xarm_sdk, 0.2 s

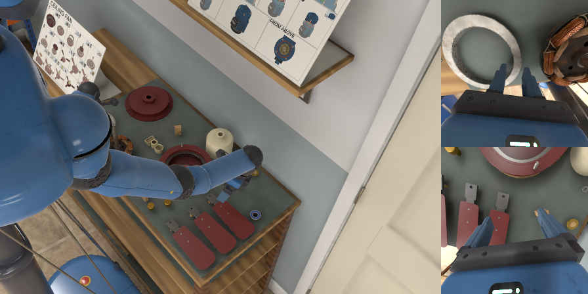R 579 -165 890, -12 26 -96, 91 42 0, 94. L 374 359 854, 0 0 -100, -34 -94 0, 35. Base. Camera -131 -797 2284, 45 44 -78, 75 -66 6
right.set_servo_cartesian([578.7, -164.5, 890.1, -179.9, -16.9, 114.8])
right.set_gripper_position(850)
left.set_servo_cartesian([373.9, 358.8, 853.6, 179.8, 0.0, -20.1])
left.set_gripper_position(315)
base.move(0.0, 0.0, 0.0)

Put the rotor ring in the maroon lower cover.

right.set_servo_cartesian([578.8, -164.5, 890.1, -179.9, -16.9, 114.8])
left.set_servo_cartesian([376.5, 353.2, 848.3, 179.8, 0.0, -20.2])
